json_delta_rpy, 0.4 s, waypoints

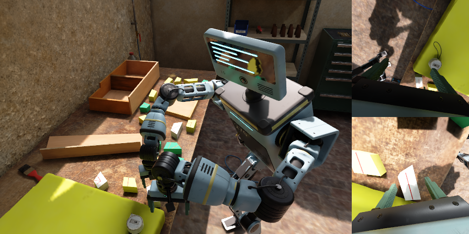R 580 -94 83, 0 -1 -100, -98 18 0, 73. L 606 205 283, 0 0 -100, 87 -50 0, 110. Base. Camera 764 673 1007, -32 -76 -56, -91 41 -3

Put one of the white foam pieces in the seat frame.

{"right": {"position": {"x": -1.2, "y": -0.6, "z": 0.8}, "rotation": {"roll": 0.2, "pitch": -0.3, "yaw": 0.8}}, "left": {"position": {"x": -1.4, "y": -0.9, "z": 0.9}, "rotation": {"roll": 0.1, "pitch": -0.1, "yaw": 0.0}}, "base": {"forward": 9.8, "left": 5.1, "turn_left": 1.2}}
